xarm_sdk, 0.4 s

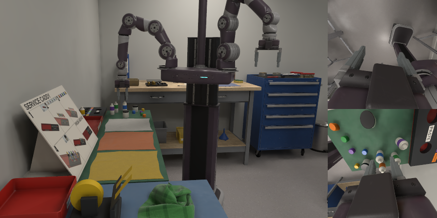R 142 -472 105, 0 0 -100, 46 -89 0, 42. L 201 403 355, 0 1 -100, -1 -100 -1, 94. Base. Camera 1664 392 431, -91 -34 -22, -35 94 1
right.set_servo_cartesian([141.8, -472.3, 104.8, -179.9, 0.1, 27.7])
right.set_gripper_position(384)
left.set_servo_cartesian([200.8, 403.4, 354.7, -179.6, 0.1, -0.5])
left.set_gripper_position(850)
base.move(0.0, 0.0, 0.0)

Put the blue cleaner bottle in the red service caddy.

right.set_servo_cartesian([128.8, -464.2, 97.0, -179.7, 0.4, 27.7])
left.set_servo_cartesian([201.0, 403.0, 354.9, -179.6, 0.2, -0.5])
base.move(0.0, -0.1, 0.0)
